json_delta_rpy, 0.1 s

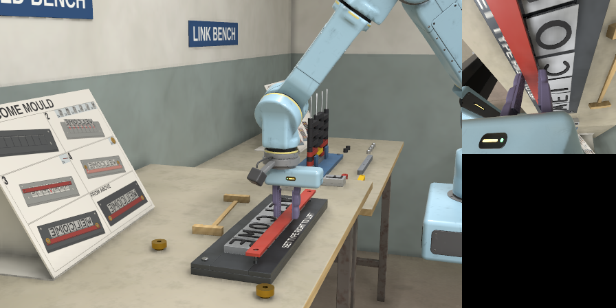R 442 278 53, 0 0 -100, 100 0 0, 24. Camera 148 1358 383, 34 -92 -19, -94 -34 0

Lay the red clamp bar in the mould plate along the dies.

{"arm": {"position": {"x": 0.0, "y": 0.0, "z": -2.0}, "grip": 0.19}}
